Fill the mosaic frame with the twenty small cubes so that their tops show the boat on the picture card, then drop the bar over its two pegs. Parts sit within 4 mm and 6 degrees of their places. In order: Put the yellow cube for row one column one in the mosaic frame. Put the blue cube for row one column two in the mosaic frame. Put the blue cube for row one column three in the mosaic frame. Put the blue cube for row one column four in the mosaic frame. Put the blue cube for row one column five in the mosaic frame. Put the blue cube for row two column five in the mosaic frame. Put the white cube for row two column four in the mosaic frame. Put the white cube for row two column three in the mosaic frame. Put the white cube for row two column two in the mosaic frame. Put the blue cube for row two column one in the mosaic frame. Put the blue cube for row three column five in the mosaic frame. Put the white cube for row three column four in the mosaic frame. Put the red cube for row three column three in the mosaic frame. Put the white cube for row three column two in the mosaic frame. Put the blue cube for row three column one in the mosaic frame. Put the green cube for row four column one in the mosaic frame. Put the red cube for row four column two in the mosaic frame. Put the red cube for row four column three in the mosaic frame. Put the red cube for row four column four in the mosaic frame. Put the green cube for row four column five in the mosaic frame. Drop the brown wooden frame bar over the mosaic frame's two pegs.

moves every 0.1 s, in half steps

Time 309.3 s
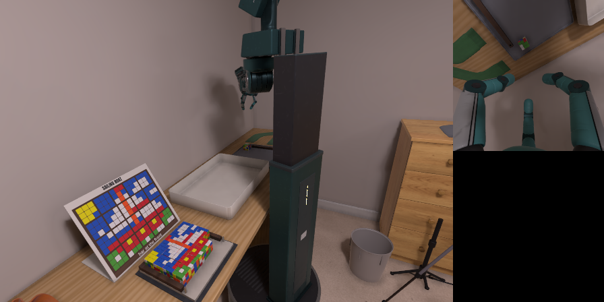C521 R533577660483598513402483502056t500464652i531518652m469518652e530529588

R498552499e500550500
R498556499e501552498
R500552500e500550500
R500546500e500546500
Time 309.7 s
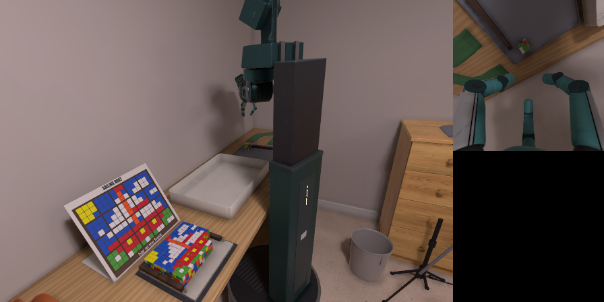C521 R533589660483598512402483502056t500464652i531518652m469518652e530540588

R500544500e500546500
R500544500e500546500
R500544500e500546500
R500544500e500546500
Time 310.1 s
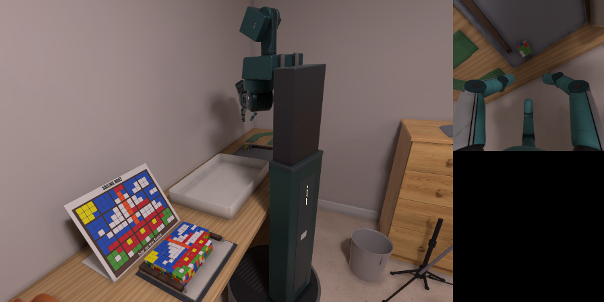C521 R533599660483598513402483502056t500464652i531518652m469518652e530550588

R500544500e500546500
R500544500e500546500
R500544500e500546500
R500544500e500546500
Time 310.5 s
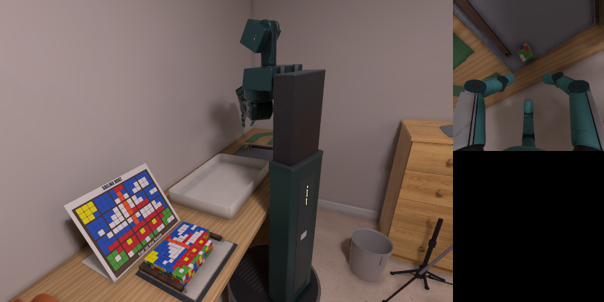C521 R533609660483598513402483502056t500464652i531518652m469518652e530560588

R500544500e500546500
R500544500e500546500
R500546500e500546500
R500544500e500546500
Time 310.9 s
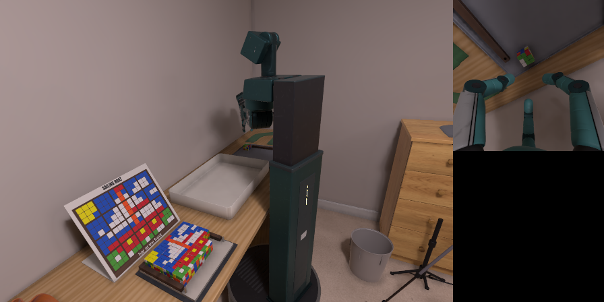C521 R533619660483598513402483502056t500464652i531518652m469518652e530570588

R500544500e500546500
R500544500e500546500
R500546500e500546500
R500544500e500546500
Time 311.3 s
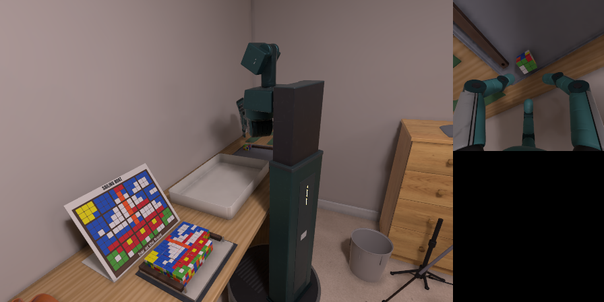C521 R533627660483598513402483502056t500464652i531518652m469518652e530580588

R500546500e500546500
R500544500e500546500
R500538500e500542500
R500530500e500536500
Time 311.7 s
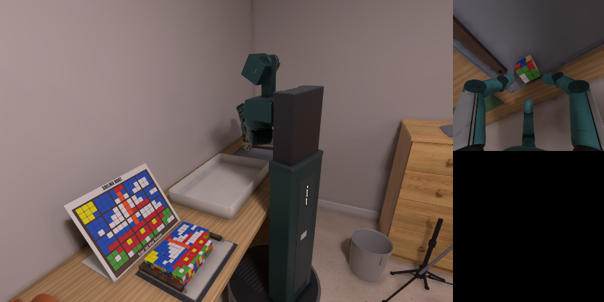C521 R533638660483598513402483502056t500464652i531518652m469518652e530589588

R500522500
R500512500e499514497
hold
hold
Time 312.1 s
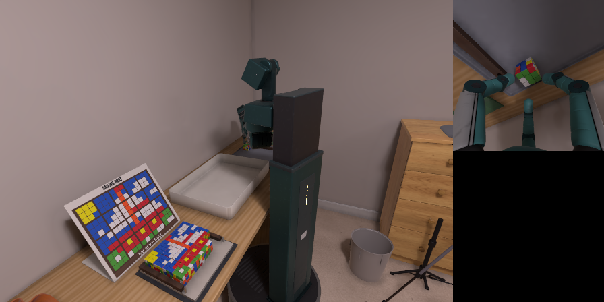C521 R533640660483598512402483502056t500464652i531518652m469518652e530593588

hold
hold
R498526499500502500500
R498550499
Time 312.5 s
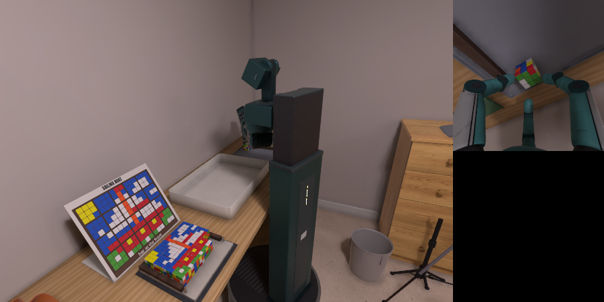C521 R533643660483598513402483503056t500464652i531518652m469518652e530594588

R498550499500502500500
R500534500t500502500i498499500m502499500
R500518500t500504500i496497500m504498500
R501510498
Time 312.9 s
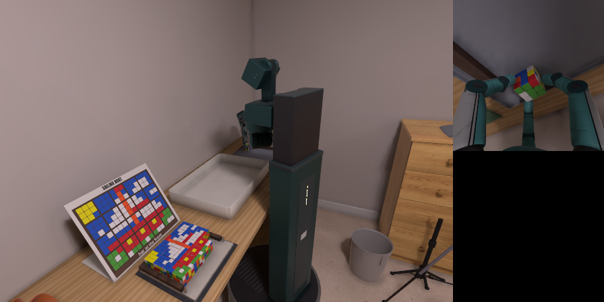C521 R533650660483598513402483503050t500466652i529517652m471517652e529597587

Rt500504500i496497500m504498500
R500502500t500502500i497498499m503498499
Rt500506498i491495496m510494496
Rt500511496i485491493m516491493
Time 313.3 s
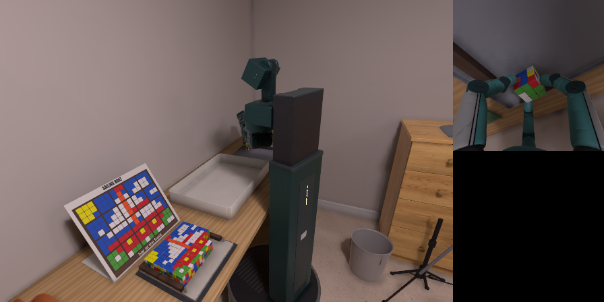C521 R533650659483598513402483503046t500468652i526515652m472516652e530598587

Rt500512496m516490494
R500494500i486492495e500494500
R500484500e500484500
R500474500e500472500
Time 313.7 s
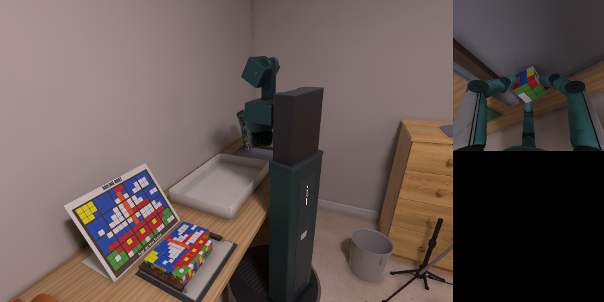C521 R533648660483598513402483503045t500468652i526515651m473516652e530596587

R500464500e500464500
R500454500e500460500
R500452500e500460500
R500456500e500462500
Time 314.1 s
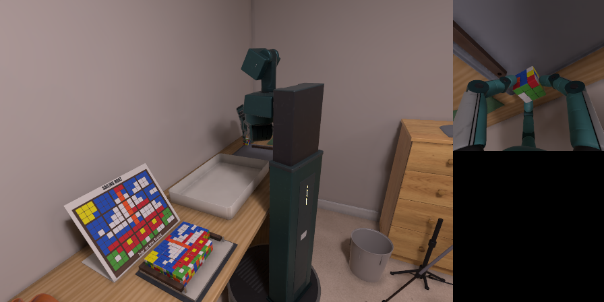C521 R533639660483598513402483503045t500468652i526515651m473515652e530588587

R501464498e500466500
R501464498e500464500
R500462500e500460500
R500466500e500464500
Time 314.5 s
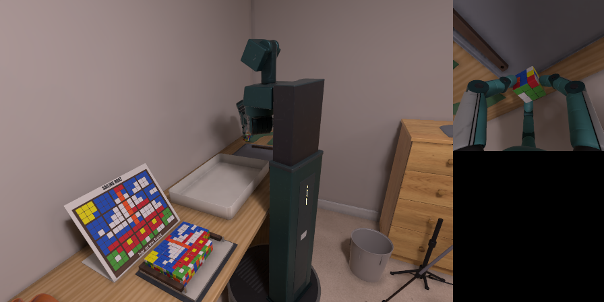C521 R533630660483598513402483503045t500468652i526515651m473515652e530579587

R498466499t500512496i487492495m514490494e500466500
R498464499i487492495m514490494e500464500
R500464500i487492495m514490494e500462500
R500460500i487492495m514490494e500460500
